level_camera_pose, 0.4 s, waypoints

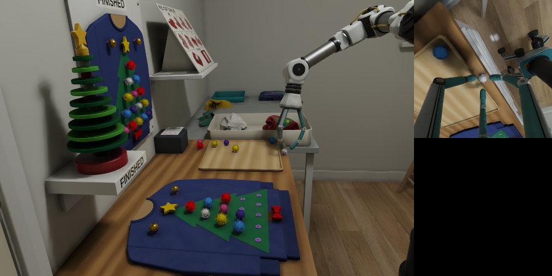R 282 424 1094, -16 97 -20, 36 -13 -92, 36, tips 0 -25 199, 21 12 199, -21 12 199. Base. Camera 1281, -2 32 95, 100 6 0
R570606523484597480536487408036t500500500i500500500m500500500 B500500500

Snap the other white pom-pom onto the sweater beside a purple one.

R570610523484597480536487408018t500506499i493495498m507496498
